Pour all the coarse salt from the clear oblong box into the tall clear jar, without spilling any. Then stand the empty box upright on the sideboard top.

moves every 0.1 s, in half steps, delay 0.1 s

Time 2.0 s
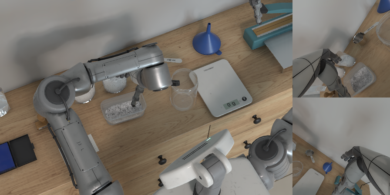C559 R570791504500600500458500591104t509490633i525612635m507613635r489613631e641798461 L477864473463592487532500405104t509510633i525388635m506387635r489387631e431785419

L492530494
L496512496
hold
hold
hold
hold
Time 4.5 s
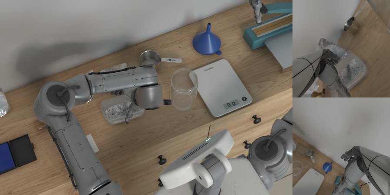C559 R570791504500600500458500591104t509490633i525612635m507613635r489613631e641798461 L471885471462592487532500405104t509510633i525388635m506387635r489387631e428797422

Lm500505500r500505500
Lt501496500i500503500m500505500r500505500
Lt501497499i500503499m500505500r500505500
Lt501497500i500503500m500505500r500505500
Lt501496500i500504500m500505500r500505500
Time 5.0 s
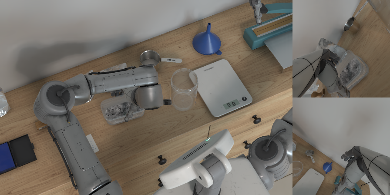C559 R570791504500600500458500591104t509490633i525612635m507613635r489613631e641798461 L471885471462592487532500405091t510503634i525395636m506396635r489395631e428797422

Lt501494500i500505500m500505500r500505500
Lt500499500i500504500m501500500r500505500
Lt500498500i500499500m500501500r500501500
Lt501481501i500506501m500505500r500503500
Lt502462499i499517501m499511500r500505501
Lt503451494i499525500m500514499r500507501
Lt503453494m500515499r500508501
L501488498t503452493i499524499m500516498
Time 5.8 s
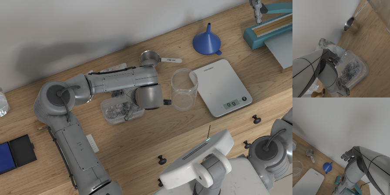C559 R570791504500600500458500591104t509490633i525612635m507613635r489613631e641798461 L471885471462591487532500405082t511498634i525401636m507399635r489398631e428797422

L501470498t503453493m499516499
L499444497t503453493
L499418497t503452493i498522500
L499398497t503452493
L499388497t503452493
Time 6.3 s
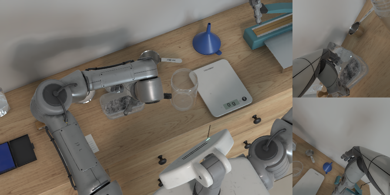C559 R570791504500600500458500591104t509490633i525612635m507613635r489613631e641798461 L471872471462592487532500405082t511499634i525402635m507399635r489399631e427791419

L499384497t503452493
L499384497497500496500t503452493
L499384497495500491500t503452493
L499386497495500484500t503452493
L496390498493498479500t503452493
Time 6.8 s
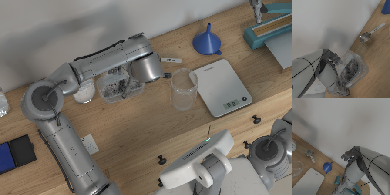C559 R570791504500600500458500591104t509490633i525612635m507613635r489613631e641798461 L471843471466593485532497405082t511499634i525402635m507399635r488399631e424776410

L496398500491492473500t503452493
L504420502488486470500t502452493
L521450506489484468500t502452493
L547480512491484469500t502452493
L578502519493486474500t502452493
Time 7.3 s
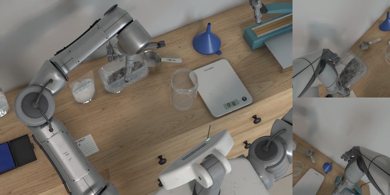C559 R570791504500600500458500591104t509490633i525612635m507613635r489613631e641798461 L475824472492597475538480410082t511499634i524402635m507399636r488399631e421772404

L598512522495490478500t502452493
L605518523498492481500t502452493e562514551
L603520522497492483500t502452493
L601520521497492483500t502452493
L600520523500494482500t502452493r501508500
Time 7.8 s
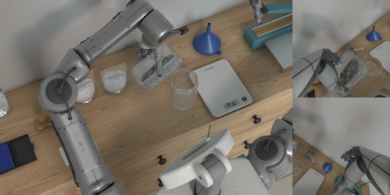C559 R570791504500600500458500591104t509490633i525612635m507613635r489613631e641798461 L504828478514594470541467415082t511499634i524402635m507399636r488399631e438777418

L601520521500494482500t502452493
L603520522500494482500t502452493
L605518523500494482500t501452493
L601516521498496481500t501452493
L593512519499496479500t501453493
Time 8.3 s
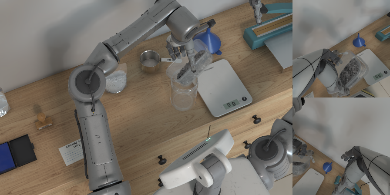C559 R570791504500600500458500591104t509490633i525612635m507613635r489613631e641798461 L529833484528591469540460418082t511499634i524402635m507399636r489399631e452782426

L577508516500496482500t501452493
L556502512501496485500t501452493
L533498505t501453493
Lt501453493
L499496497502500496500t501453493
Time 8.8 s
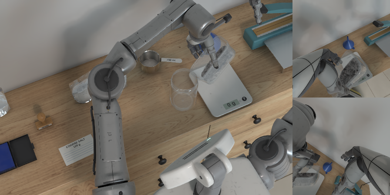C559 R570791504500600500458500591104t509490633i525612635m507613635r489613631e640798461 L545835488538587469537455419082t511498634i525402635m507399636r489399631e464788431

Lt501453493
Lt501453493i499523500
Lt501453493
Lt501453493r501509501
Lt500453493
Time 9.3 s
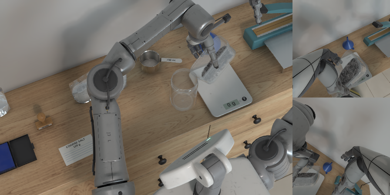C559 R570791504500600500458500591104t509490633i525612635m507613635r489613631e641798461 L545835488540587469537454419082t511498634i525402636m507399636r489399631e464788431

Lt500453493
Lt500453493r500508501
Lt500453493
Lt500453493
Lt500453493
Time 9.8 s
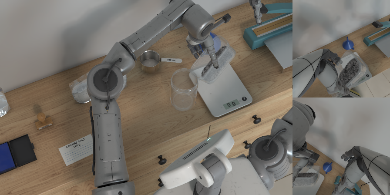C559 R570791504500600500458500591104t509490633i525612635m507613635r489613631e641798461 L545835488540587469537454419082t511498634i525402636m507399636r489398631e464788431

Lt500453493
Lt500453493
Lt500453493
Lt500453493
Lt500453493
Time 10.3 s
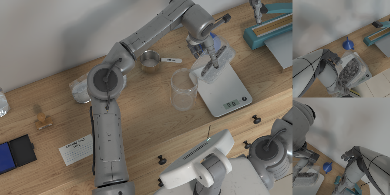C559 R570791504500600500458500591104t509490633i525612635m507613635r489613631e641798461 L545835488540587469537454419082t511498634i525402636m507399636r489398631e464788431

Lt500453493
Lt500453493r501508500
Lt500453493
Lt500453493
Lt500453493r501509501
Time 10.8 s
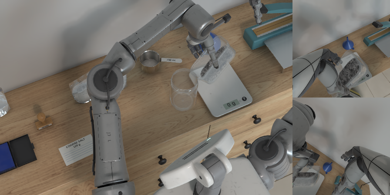C559 R570791504500600500458500591104t509490633i525612635m507613635r489613631e641798461 L545835488540587469537454419082t511498634i525402636m507399636r489399631e464788431

Lt500453493
Lt500453493
Lt499453493r500508501
Lt499453493
Lt499453493
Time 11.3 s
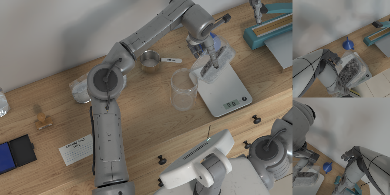C559 R570791504500600500458500591104t509490633i525612635m507613635r489613631e641798461 L545835488540587469537454419082t511498634i525402636m507399636r489398631e464788431

Lt499453493
Lt499453493
Lt499453493
Lt499453493
Lt499453493
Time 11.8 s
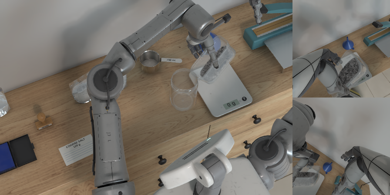C559 R570791504500600500458500591104t509490633i525612635m507613635r489613631e641798461 L545835488540587469537454419082t511498634i525402636m507399636r489398631e464788431

Lt499453493
Lt499453493
Lt499453493
Lt499453493
Lt499453493
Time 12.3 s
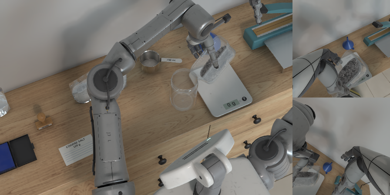C559 R570791504500600500458500591104t509490633i525612635m507613635r489613631e641798461 L545835488540587469537454419082t511498634i525402636m507399636r489398631e464788431

Lt499453493
Lt499453493
Lt499453493
Lt499453493r501508500
Lt499453493
